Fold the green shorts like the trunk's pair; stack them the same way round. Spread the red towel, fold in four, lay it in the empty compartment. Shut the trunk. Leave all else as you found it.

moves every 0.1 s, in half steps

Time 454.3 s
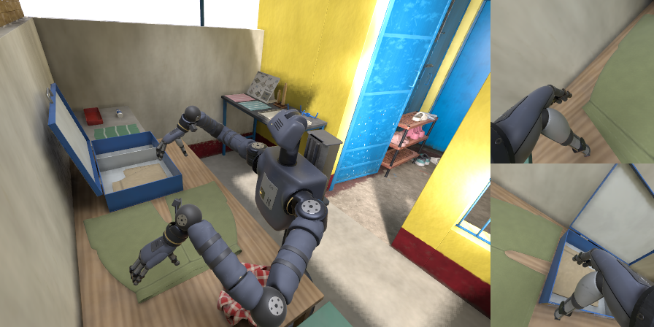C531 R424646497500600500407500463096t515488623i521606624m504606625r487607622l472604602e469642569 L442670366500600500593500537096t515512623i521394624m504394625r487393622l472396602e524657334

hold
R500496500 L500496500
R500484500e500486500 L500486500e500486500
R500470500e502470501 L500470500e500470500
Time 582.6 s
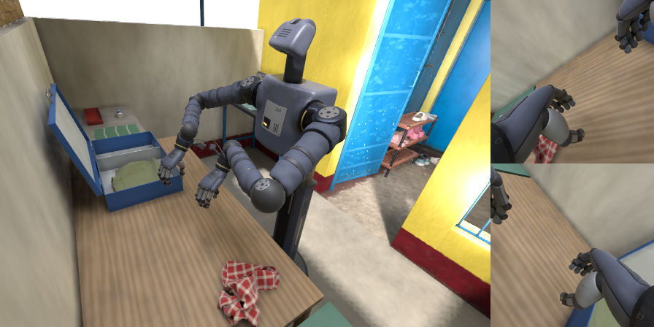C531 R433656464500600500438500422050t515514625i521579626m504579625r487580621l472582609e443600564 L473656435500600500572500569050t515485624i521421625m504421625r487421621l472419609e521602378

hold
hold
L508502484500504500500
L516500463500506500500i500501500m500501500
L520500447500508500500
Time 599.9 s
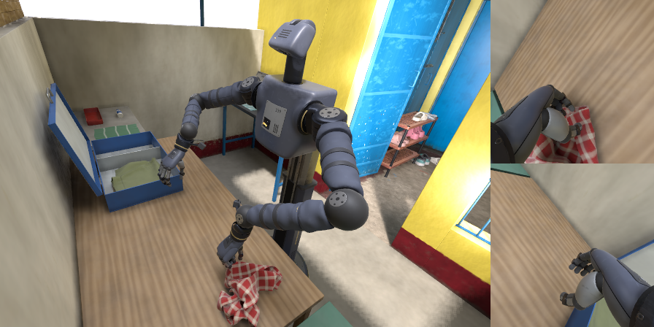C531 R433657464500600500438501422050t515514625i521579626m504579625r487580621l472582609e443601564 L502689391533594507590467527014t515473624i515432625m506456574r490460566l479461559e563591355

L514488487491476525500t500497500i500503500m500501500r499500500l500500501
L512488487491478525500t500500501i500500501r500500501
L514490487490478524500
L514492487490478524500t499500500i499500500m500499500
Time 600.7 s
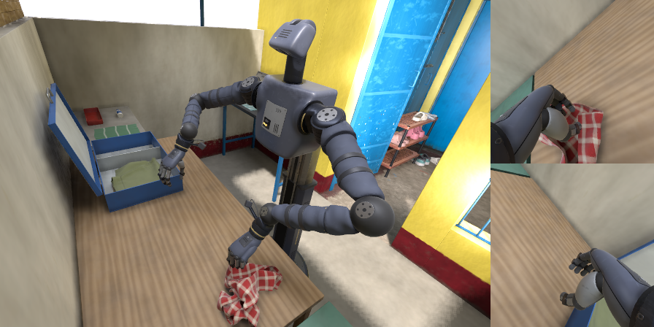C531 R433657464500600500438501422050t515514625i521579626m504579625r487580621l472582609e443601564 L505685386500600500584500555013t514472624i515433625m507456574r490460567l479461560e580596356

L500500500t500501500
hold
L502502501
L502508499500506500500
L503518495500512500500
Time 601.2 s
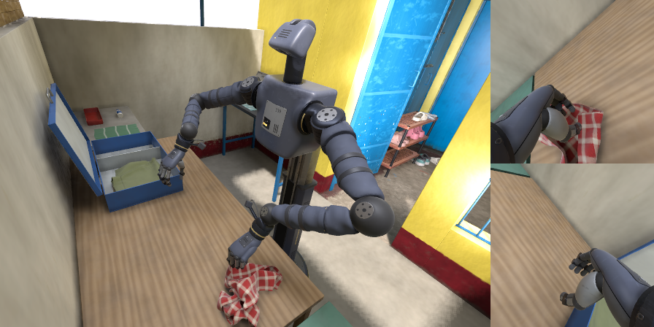C531 R433657464500600500438501422050t515514625i521579626m504579625r487580621l472582609e443601564 L505686386500600500584500554013t514473624i515434626m507456574r490460567l479461560e581596356

L503524495500514500500
L503524495500514500500
L503524495500514500500
L504526493500514500500e498498499
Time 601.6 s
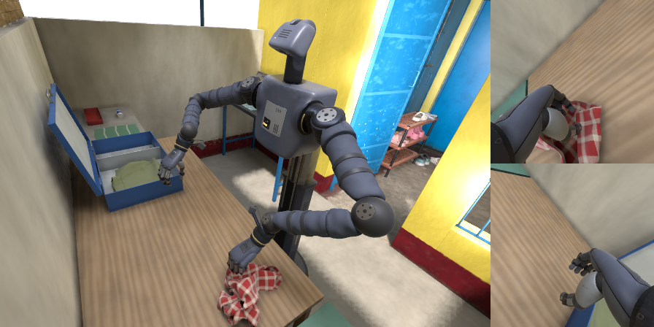C531 R433657464500600500438501422050t515514625i521579626m504579625r487580621l472582609e443601564 L506692385500600500590500544013t514473624i515434626m507456574r490460567l479461560e581597356

L505524497500514500500
L502518499500514500500
L502516499
L500512500
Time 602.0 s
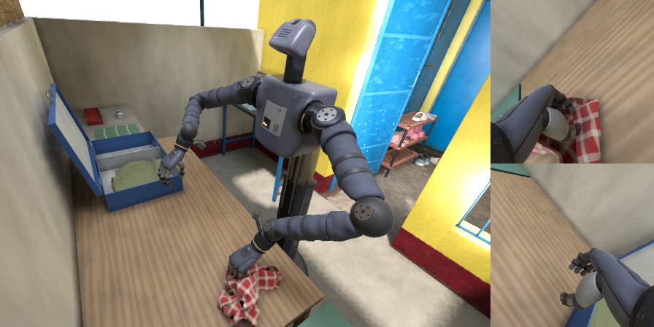C531 R433657464500600500438501422050t515514625i521579626m504579625r487580621l472582609e443601564 L507696384500600500593500536013t514473624i515434626m507456574r490460567l479461560e581597356

L500510500
L500510500
L500508500
hold
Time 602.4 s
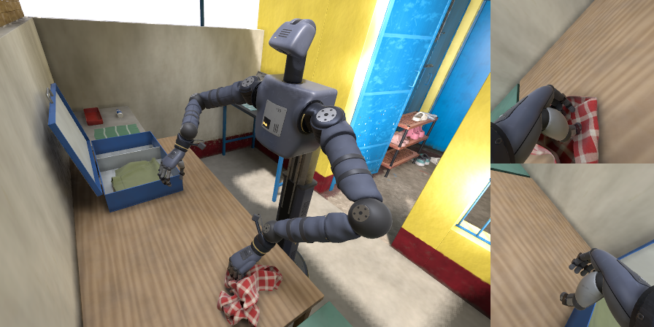C531 R433657464500600500438501422050t515514625i521579626m504579625r487580621l472582609e443601564 L507698384500600500593500536013t514473624i515434625m507456574r490460567l479461560e580598357

L500502500
Lt501499500
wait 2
Lt501497499i501503499r500500499l500500499
L502502501t501492498i501508498m500500498r500500498l500500498
L503502503t501486496i502514496m500500497r500500497l500500497
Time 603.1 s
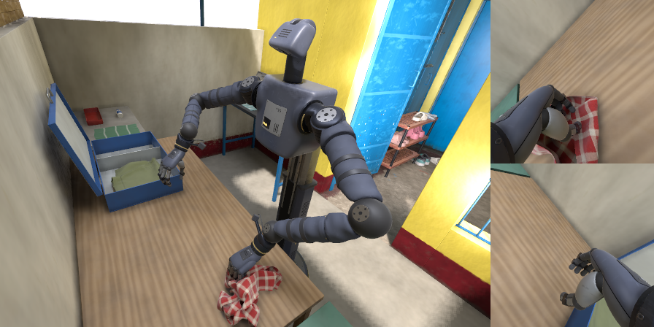C531 R433657464500600500438501422050t515514625i521579626m504579625r487580621l472582609e443601564 L507698384500600500593500536009t515470624i516437625m507456574r490460566l479461559e580598357

Lt502480493i503520493m500500497r500500497l501500497
L502500501t502477491i504522490m500500497r500500497
L502500501t502482492i503516492m500500497r500500497l501499498
L502500501t502483493i503515493m500500497r500500497l501499498
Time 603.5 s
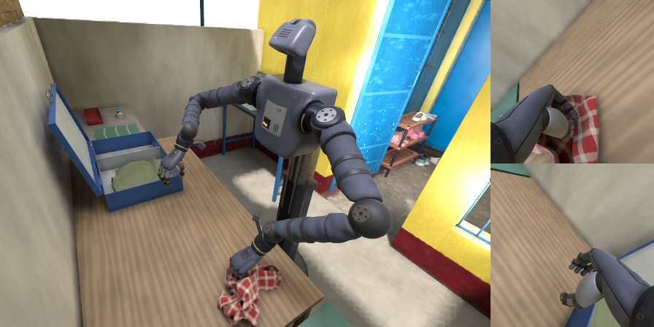C531 R433657464500600500438501422050t515514625i521579626m504579625r487580621l472582609e443601564 L507699385500600500593500536000t516458620i517449621m507456569r490460562l479461556e580599357

L502500501t499509504i498490504m500500505r500500504l500500504
L502500501t500501501i499498501m500501504r500500503l500501503
L504500501t500505503i499494503m499500505r500500504l500501504
Lt501499501i500498501
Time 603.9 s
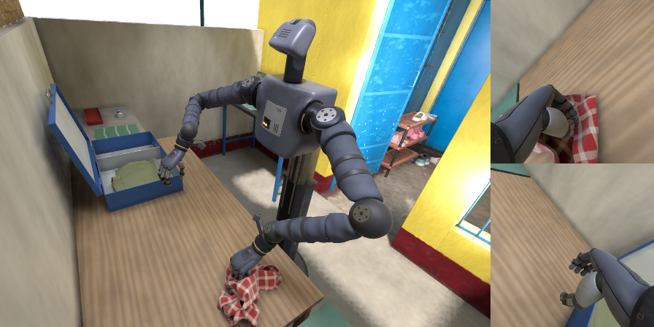C531 R433657464500600500438500422050t515514625i521579626m504579625r487580621l472582609e443601564 L508699385500600500593500536000t515460622i516445624m506457573r490460565l479461558e581599357

Lt501490497i501508497m500500499r500499499l500500499
L501502502t503479491i504519491m500500497r500500497l500500497
L501502502t503476488i504523488l501500497
L502500501t503477488m500500497r500500497l501499497
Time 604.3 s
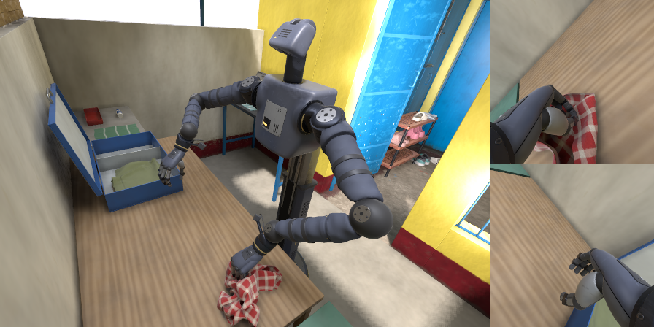C531 R433657464500600500438501422050t515514625i521579626m504579625r487580621l472582609e443601564 L508699385500600500593500536000t515456622i517447623m506456571r491460563l479461557e581599357

L504500501i504522488m500500497r500500497
Lt504477488i504522488m500500497l500500498
Lm500500497r499500497l500500498
Li504523488m500500497l500500498
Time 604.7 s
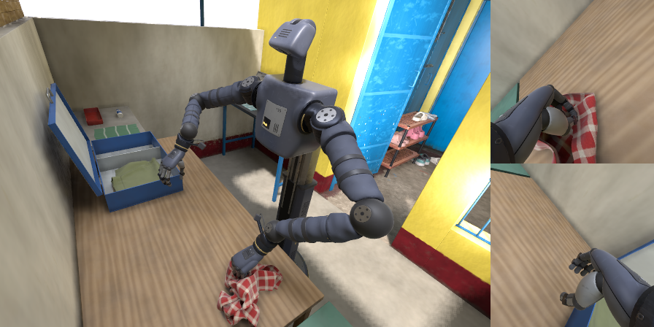C531 R433657464500600500438500422050t515514625i521579626m504579625r487580621l472582609e443601564 L508699385500600500593500536000t515456622i517447623m506456568r490460560l479461554e581599357

Lm500500497r500499497l500499498
Lm500500497r500499498
Lt504476488m500500497l500499499
L500498500t503478489i504521489m500499498r500499499l500499499
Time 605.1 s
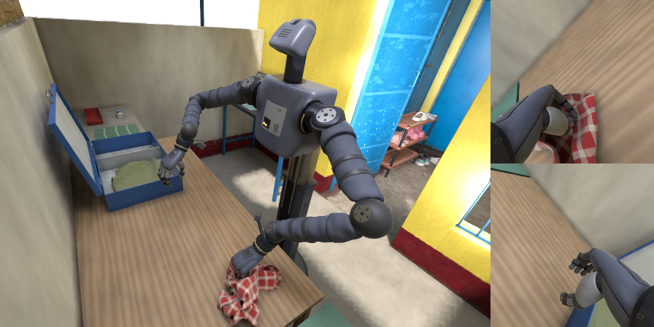C531 R433657464500600500438500422050t515514625i521579626m504579625r487580621l472582609e443601564 L508699385500600500593500536000t515456622i517447623m506456564r490459557l479459552e581599357

L500494500t503481491i504518491
L500488500t500508503i499496503m500501511r500501509l501502508
L500486500i499496502
L500488500t500509502i499494501
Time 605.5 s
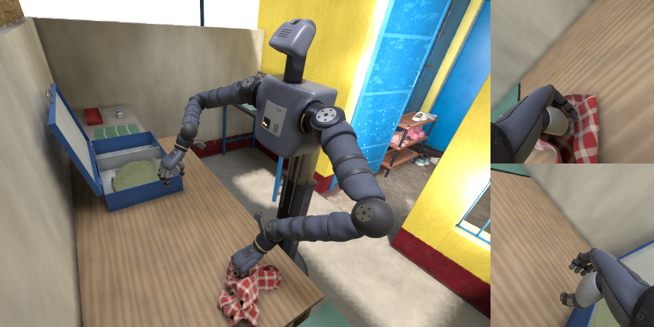C531 R433657464500600500438501422050t515514625i521579626m504579625r487580621l472582609e443601564 L508697385500600500593500536000t515460624i516445625m506457572r490460564l479461558e582598357

L500492500500502500500
L500496500t500504500i499496500
L501498502t500504500i499495500
L503500503t500504500i499495500
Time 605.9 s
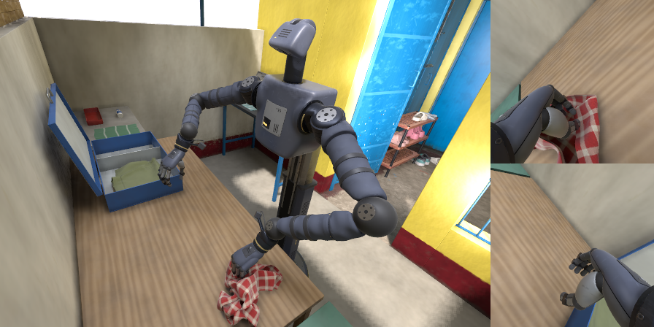C531 R433657464500600500438501422050t515514625i521579626m504579625r487580621l472582609e443601564 L509695385500600500594500535004t514467624i516440625m506457574r490460566l479461560e583597356

L505500503t501505500i500495500
L505500505t501504500i500496500
L505498505500502500500t501505500i500495500
L505498505t500504500i499496500
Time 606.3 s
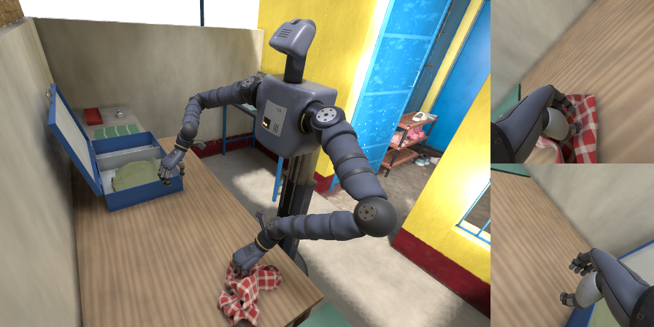C531 R433657464500600500438501422050t515514625i521579626m504579625r487580621l472582609e443601564 L510695386500600500594500535012t515472624i516434625m506457574r490460566l479461560e583597357

L505500503t500506500i500494500
L505500503
L505500503t500506500i500494500
L503500503500502500500
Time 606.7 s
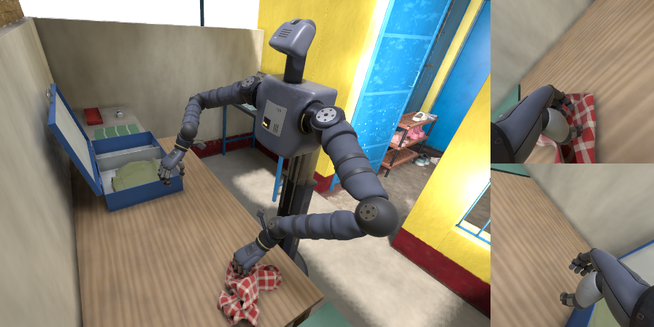C531 R433657464500600500438501422050t515514625i521579626m504579625r487580621l472582609e443601564 L511695387500600500594500535021t515478624i516428625m506457574r490460566l479461560e584597357

L503500503t500506500i500495500
Lt500504500
L501504502
L500508500
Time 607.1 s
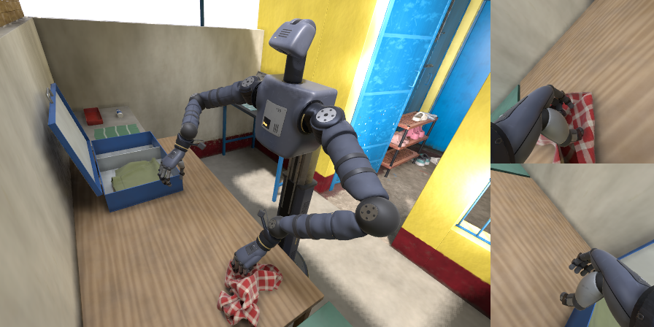C531 R433657464500600500438501422050t515514625i521579626m504579625r487580621l472582609e443601564 L511696387500600500594500534028t515483624i515423625m506457574r490460566l479461560e584597357

L500512500
L500516500
L500516500e490506499
L500512500
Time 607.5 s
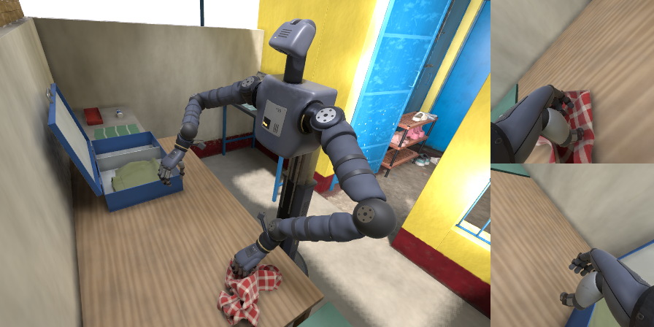C531 R433657464500600500438501422050t515514625i521579626m504579625r487580621l472582609e443601564 L511698387500600500594500534029t515484624i515424625m506457574r490460566l479461560e583598357

L500510500
Li499499501
hold
Li500498501
Lt501498501i500497501
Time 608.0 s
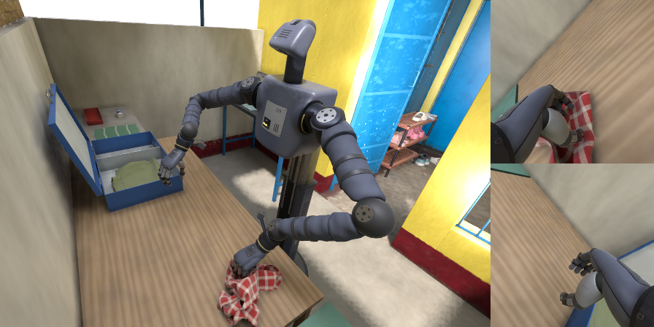C531 R433656464500600500438500422050t515514625i521579626m504579625r487580621l472582609e443601564 L511698387500600500594500534029t514485624i515425625m506457574r490460566l479461560e583598357

L502508499
Lt501496500i500499500
L502508501t501494499i501506499m500500499
L504508501t501489498i501511498m500500497r500499498l500500498
Lt502483497i502518496r500500497l500500497
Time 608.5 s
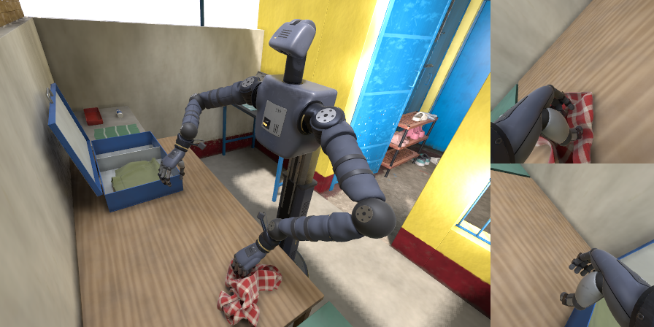C531 R433657464500600500438500422050t515514625i521579626m504579625r487580621l472582609e443601564 L511698388500600500594500534023t515480624i515428625m506457573r490460565l479461559e583598357

Lt502476494i503524493m500500497
L504506499t502477493i503521493m500500497r500500497l501500497
Lt501488497i501510498m500500497r500500497
L502500501t500497500i500501501m500500497r500500497l501499498
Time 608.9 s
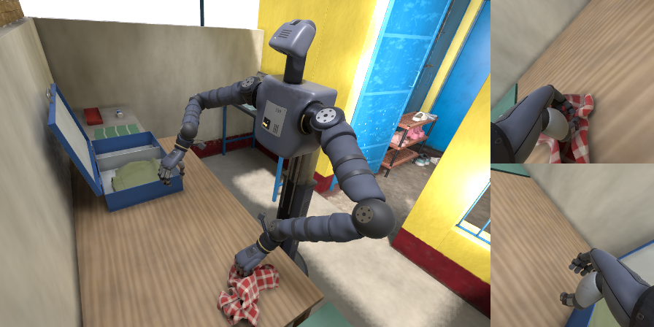C531 R433657464500600500438500422050t515514625i521579626m504579625r487580621l472582609e443601564 L511699388500600500594500534000t516463621i517447621m506457569r490460561l479461555e583599357

Lt500499501i499500502l500500498
Lt500502501i499497501m500500501r499500500l501500500
L502502501t500508502i499491502m500501503r500500502l500500503
Lt499511503i498487503m500502504r500499505l500500503
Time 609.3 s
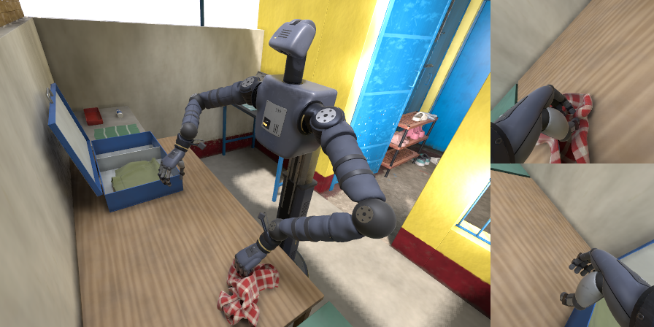C531 R433656464500600500438500422050t515514625i521579626m504579625r487580621l472582609e443601564 L512699388500600500594500534000t516465622i516442623m506457570r490460561l479461556e583599357

Lt499512503i498487503m500501504r500499504l500501503
L502504499t499511503i498489503r500499503l500500502
Lt500509502i499491502r500500502l500500502
Lt500508501i499492501m500499501
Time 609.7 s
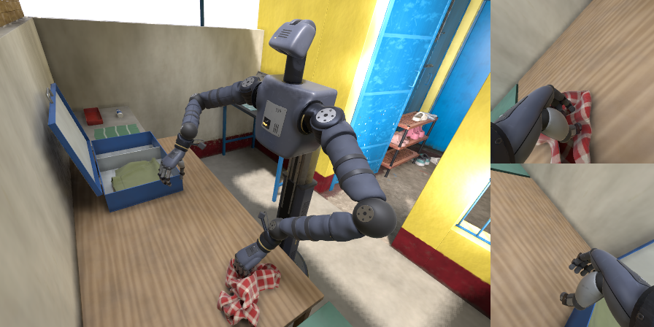C531 R433656464500600500438500422050t515514625i521579626m504579625r487580621l472582609e443601564 L511698388500600500594500534014t515474625i515433625m507458573r490459566l479461559e583598357

Li499493501l500500501
Lm500499501
Lt501501500i500498500
L504508499t501491499i501507499m500499500r500500499
Lt501483496i502515496m500500497r500500497l500500498
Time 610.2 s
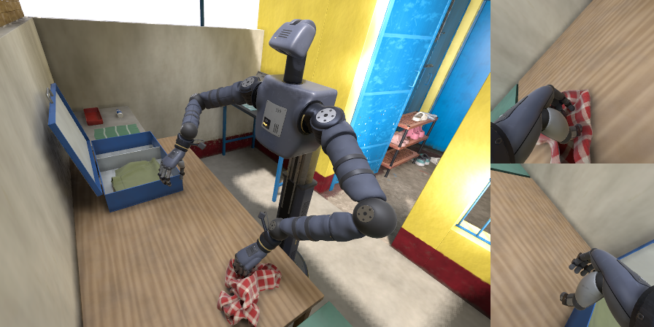C531 R433657464500600500438500422050t515514625i521579626m504579625r487580621l472582609e443601564 L512698388500600500594500534017t515475624i515431625m507457574r490459566l479461559e583598357

L504508499t502476493i503523493l501500497
Lt503476491i504523491m500500497r500500497
Lt502485494i502514494m500500497r500500497l501499497
L502502501t502483493i502516493m500500497
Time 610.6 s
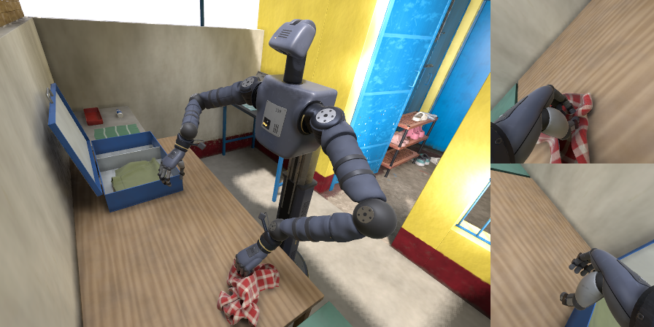C531 R433657464500600500438501422050t515514625i521579626m504579625r487580621l472582609e443601564 L512699388500600500594500534000t516461621i517445622m507457570r490459562l479461556e583599357

L504502501t502481492i503518492m500500497r500500497l500500498
Lm500500497l500500498
Lt502483494i503516494m500500497r499500497l500500498
Lm500500497l500499498
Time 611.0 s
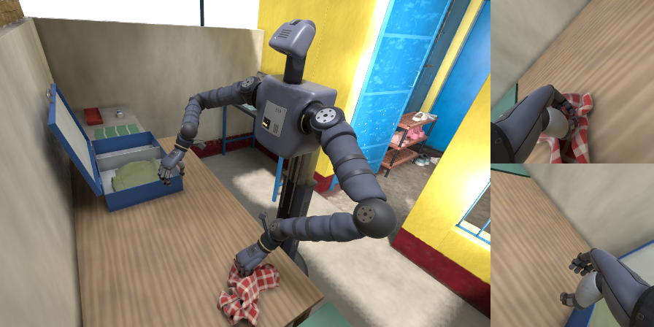C531 R433657464500600500438500422050t515514625i521579626m504579625r487580621l472582609e443601564 L512699388500600500594500534000t516460621i517445623m507457566r490459559l479460553e584599357

L504504501r500499498
L504504501t503479491i504521491m500499498l500499499
L504504501t503478490i504522490r500499499l500499499
L504504501t503476489i505524488m500499499r499499499
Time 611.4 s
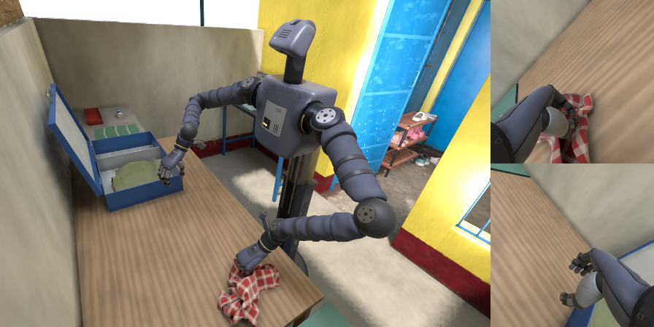C531 R433657464500600500438500422050t515514625i521579626m504579625r487580621l472582609e443601564 L512699388500600500594500534000t516460622i516445623m507456563r490458557l478459552e584599357

L506504502t503474488i505525487l500499499
Lr500499499
Lr500499499
L504506501
Li505526487
hold
Lt503474487
Lt503473487
L504504501
L504500501
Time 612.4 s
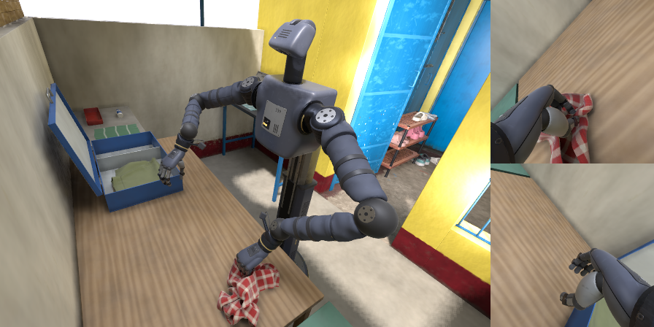C531 R433657464500600500438500422050t515514625i521579626m504579625r487580621l472582609e443601564 L513698388500600500594500534000t516460623i516445624m507455563r490457556l478458551e584598357

L504494501i505527486
L499488502
L498482501
L496476501t503472487
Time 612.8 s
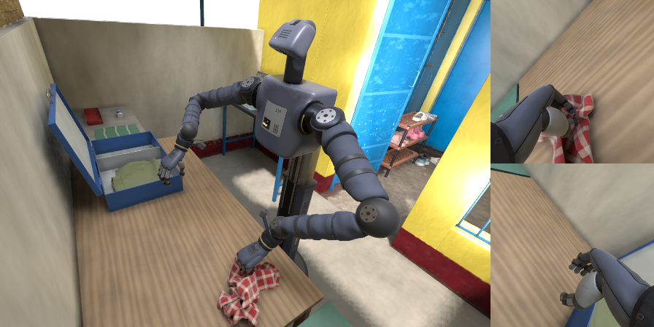C531 R433657464500600500438501422050t515514625i521579626m504579625r487580621l472582609e443601564 L513696389500600500594500534000t516460623i517445624m507455563r490457556l478458551e585597357

L496474501
L495472505499500502500t503472486
L493470504499502504500i505528485
L489466503499502504500t503472486
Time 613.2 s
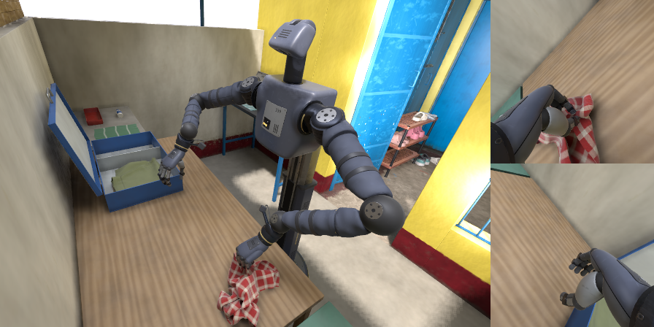C531 R433657464500600500438501422050t515514625i521579626m504579625r487580621l472582609e443601564 L512690389499600500594501533000t516460623i517445624m507455563r490457556l478458551e587595356

L486462505e499482496
L483458508499500504500e497482495
L483456508499502504500
L481456508499502504500
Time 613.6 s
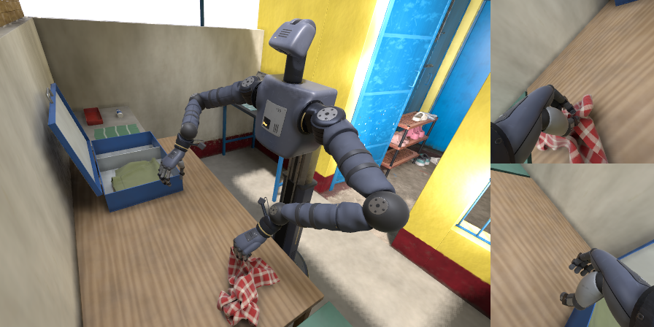C531 R433657464500600500438501422050t515514625i521579626m504579625r487580621l472582609e443601564 L508681390496600499595504532000t516460623i517445624m507455563r490457556l478458551e587591356

L482456506
L484460506499500504500
L484464506499502504500
L486470507499502504500
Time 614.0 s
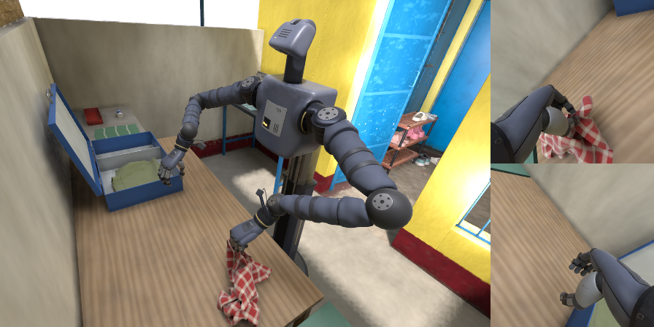C531 R433657464500600500438501422050t515514625i521579626m504579625r487580621l472582609e443601564 L504672392494600498595507532000t516460623i517445624m507455563r490457556l478458551e587589355

L488478505499502504500
L493488502
hold
hold
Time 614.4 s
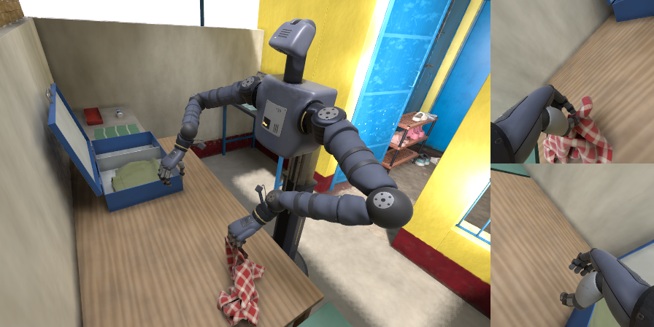C531 R433657464500600500438501422050t515514625i521579626m504579625r487580621l472582609e443601564 L503669392492600498595508531000t516460623i517445624m507455563r490457556l478458551e587588355

hold
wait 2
L495482497497500505500
L489464495496502509500
L483450495497504512500
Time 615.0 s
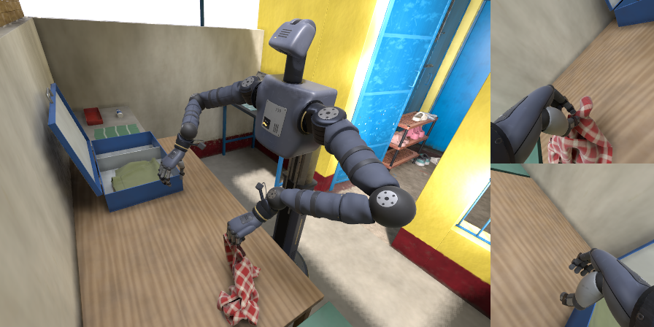C531 R433657464500600500438501422050t515514625i521579626m504579625r487580621l472582609e443601564 L501664392488599496595513530000t516460623i517445624m507455563r490457556l478458551e588587355

L481446495497504510500e509478498
L477440494497502510500e507478498
L475434493497502512500e509478498
L475430493497504512500e508476500
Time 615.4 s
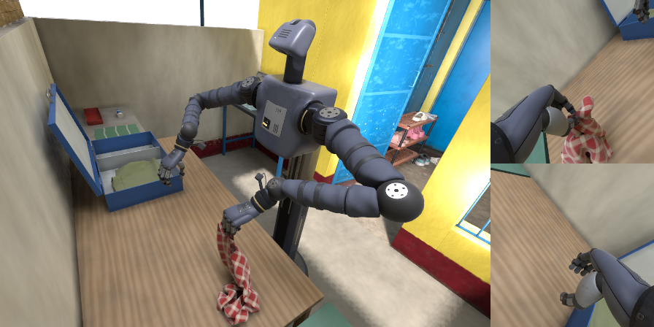C531 R433657464500600500438501422050t515514625i521579626m504579625r487580621l472582609e443601564 L495651390479598494594521527000t516460623i517445624m507455563r490457556l478458551e590582355

L472428495497504512500
L470426494497504512500
L470426494497504510500
L469424494497502510500
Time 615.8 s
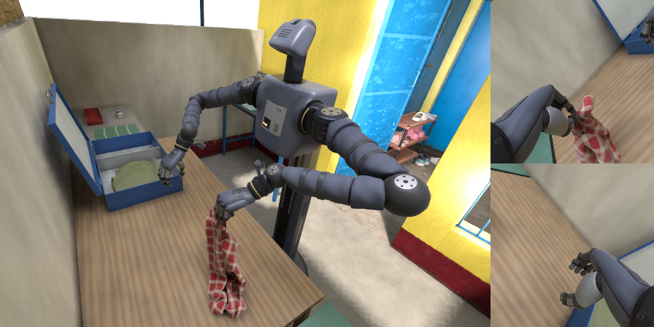C531 R433657464500600500438501422050t515514625i521579626m504579625r487580621l472582609e443601564 L489634389472596493593529524000t516460623i517445624m507455563r490457556l478458551e591578354

L469426494497502512500
L470430494497504512500
L470430494497504512500
L470430496497502512500
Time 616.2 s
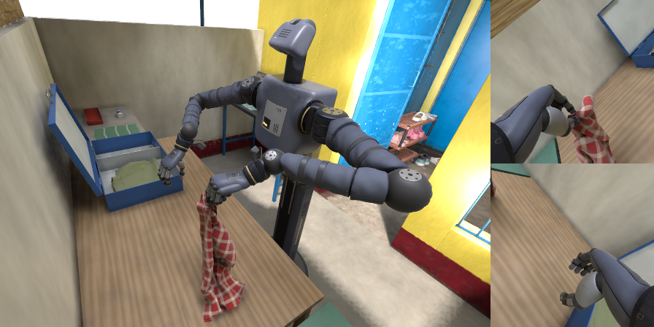C531 R433657464500600500438501422050t515514625i521579626m504579625r487580621l472582609e443601564 L482619388463593492590537521000t516460623i517445625m507455563r490457556l478458551e590574354

Re499500502 L469432498497502512500e486478496
L468430498497502512500e482476497
L463426499499504512500e478478498
L463424501499504512500e476482498
